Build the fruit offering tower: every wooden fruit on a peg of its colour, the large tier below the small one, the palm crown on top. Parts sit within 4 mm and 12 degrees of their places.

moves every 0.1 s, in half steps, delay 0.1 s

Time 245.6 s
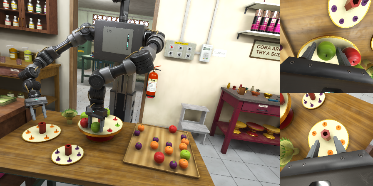C516 R365622468545577455429500430046e326544556 L451618450500600500409500541066e504518450

L501484502
L503460503
L516434500
L536420493
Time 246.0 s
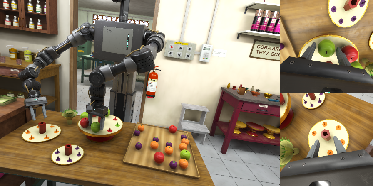C516 R365622468545577455429500430046e326544556 L452614450500600499409500541066e504516450

L568430485502500499500
L597458476
L617490472502502499500
L624506467
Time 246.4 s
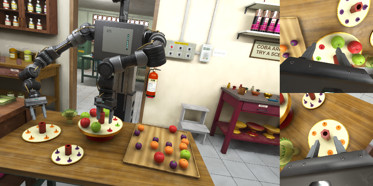C516 R365622468545577455429500430046e327544556 L466602447500600500409500541066e517507445

L620516469
L619520468500502500500e607494509
L618524469
L621526466500502500500
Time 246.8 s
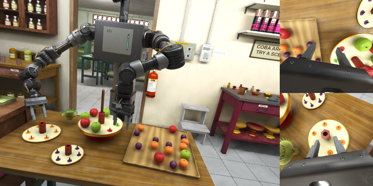C516 R365622468545577455429500430046e326544556 L490605441500600500409500542066e539506445

L618526469
L618528466500502500500
L618530466
L616534468500502500500
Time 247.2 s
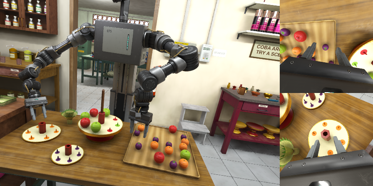C516 R365622468545577455429500430046e326544557 L513611434500600500410500543066e558506450

L613540470e557506528
L608546470e543510524
L587552474
L563558481
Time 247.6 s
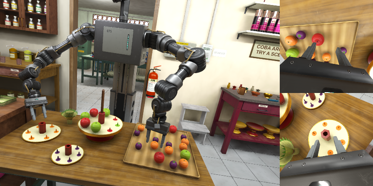C516 R365622468545577455429500430046e326544557 L535619428500600500410500544066e570507455

L534544490500502500500
L513522497
hold
hold
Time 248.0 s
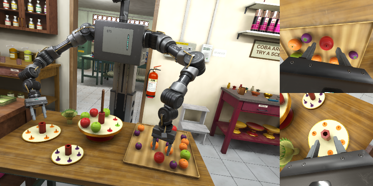C516 R365622468545577455429500430046e326545557 L541626426500600501410500545066e571512457

hold
L500526500
L499554498
L498566501
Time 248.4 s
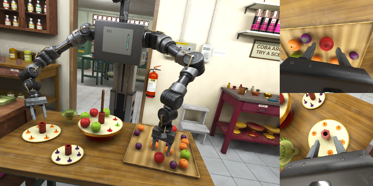C516 R365622468545577455429500430046e326545557 L541627426500600500410500544066e570513457

L499556498
L500532500
L500514500
hold
